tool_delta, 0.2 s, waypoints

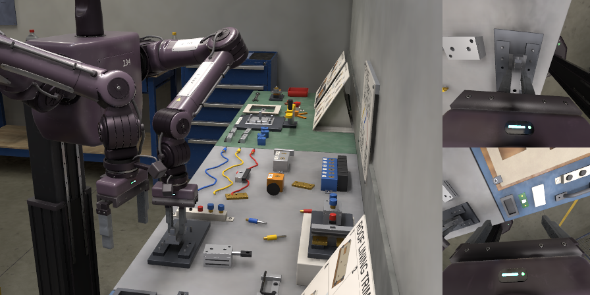R -194 483 957, 0 100 0, -43 0 -90, 110. L -121 627 1245, 0 100 0, -98 0 20, 20. Base. Camera 694, 0 31 95, 100 1 0

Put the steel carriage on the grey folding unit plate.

R500500500500500500500 L500500506500501501480 B500500500
